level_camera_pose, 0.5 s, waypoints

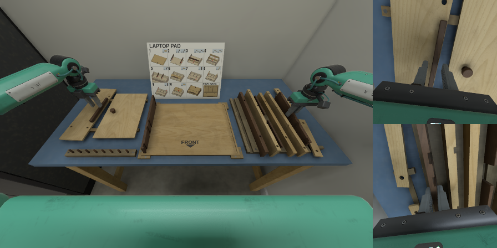R 527 463 430, 0 100 0, -100 0 -1, 12. L -479 454 489, 0 100 0, 100 0 -6, 29. Base. Head 0 52. Camera 504, 0 79 62, 100 0 0
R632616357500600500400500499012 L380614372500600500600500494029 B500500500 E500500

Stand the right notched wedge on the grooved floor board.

R631606357500600500400500499000
